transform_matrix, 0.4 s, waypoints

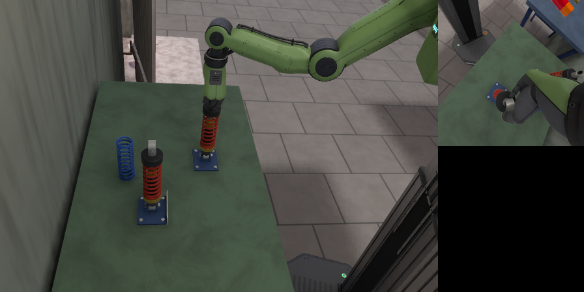R 582 -167 274, 20 -53 -82, -26 78 -57, 21, tips 15 22 124, 15 72 125, 6 43 74, -10 40 66. Base. Camera 436 772 916, 9 -75 -66, -97 -21 11
matrix: -0.945 -0.260 0.199 0.582 -0.327 0.781 -0.532 -0.167 -0.018 -0.567 -0.823 0.274; gripper: 0.021; thumb: 0.015 0.022 0.124; index: 0.015 0.072 0.125; middle: 0.006 0.043 0.074; ring: -0.010 0.040 0.066
base: 0.000 0.000 0.000

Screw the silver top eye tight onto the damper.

matrix: -0.490 -0.696 0.525 0.580 -0.871 0.416 -0.261 -0.169 -0.037 -0.585 -0.810 0.274; gripper: 0.018; thumb: 0.015 0.022 0.125; index: 0.015 0.064 0.125
